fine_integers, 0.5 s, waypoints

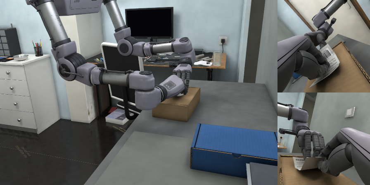R 482 21 946, 4 81 -58, 51 48 71, 0, tips 15 37 123, 21 53 126, 5 47 124, -11 50 121, -29 53 109. L 470 70 922, 8 -51 -86, -3 86 -51, 0, tips 15 -48 122, 21 -54 127, 5 -51 125, -11 -51 122, -29 -52 109. Base. Camera 769 -924 1297, -42 84 -34, 90 43 -5
48226,2128,94557,-7135,-25197,-13164,0,1525,3663,12335,2091,5313,12636,500,4709,12376,-1108,5048,12068,-2934,5318,10940,46989,7007,92228,-707,29600,-8151,0,1475,-4750,12158,2098,-5393,12663,500,-5122,12461,-1109,-5085,12156,-2905,-5177,10946,0,0,0

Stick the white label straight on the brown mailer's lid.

48007,1967,94626,-7086,-25153,-13197,3160,1499,1939,12383,2233,6507,12493,500,6580,12502,-1272,6454,12167,-3235,6618,10940,46529,6902,90981,-764,29754,-7942,0,1838,-7043,10910,1895,-3360,11750,500,-4214,12111,-1074,-5095,12154,-2941,-5175,10947,3,-4,-2
